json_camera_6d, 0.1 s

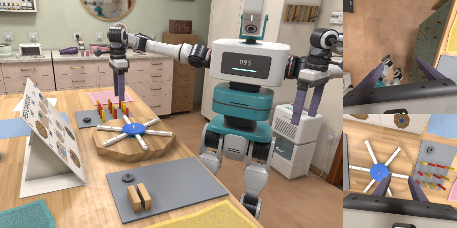R -228 -80 1169, -3 92 39, -43 -36 83, 58. L 452 10 906, -5 92 38, -76 21 -61, 115. Base. Camera 1442, 5 -92 -38
{"right": {"position": [-0.228, -0.080, 1.169], "rotation": [-0.900, 0.139, -0.413, -0.434, -0.361, 0.825], "gripper": 0.058}, "left": {"position": [0.452, 0.010, 0.906], "rotation": [0.645, 0.317, -0.696, -0.763, 0.211, -0.611], "gripper": 0.115}, "base": [0.000, 0.000, 0.000]}

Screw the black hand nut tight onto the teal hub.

{"right": {"position": [-0.283, -0.065, 1.198], "rotation": [-0.947, 0.084, -0.311, -0.319, -0.375, 0.870], "gripper": 0.058}, "left": {"position": [0.452, 0.010, 0.906], "rotation": [0.645, 0.316, -0.696, -0.763, 0.212, -0.611], "gripper": 0.115}, "base": [0.000, 0.000, 0.000]}
